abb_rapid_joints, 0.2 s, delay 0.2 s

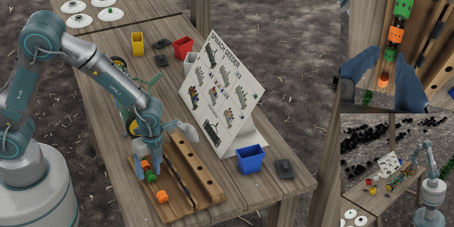R joints 45 22 120 0 39 61, 349 -322 47, 0 0 -100, 96 -30 0, 42. Torso joints 115. Base. Camera -283 -1196 1196, 48 59 -64, 75 -66 -5
MoveAbsJ [45.4,21.6,119.6,0.3,38.9,61.5], vmax, fine, tool0;
g_MoveTo 42.4;
Set_torso [114.7];
Set_base [0.0,0.0,0.0];

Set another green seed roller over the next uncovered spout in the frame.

MoveAbsJ [45.6,23.2,120.6,0.4,36.1,61.3], vmax, fine, tool0;
Set_base [0.1,0.2,0.0];
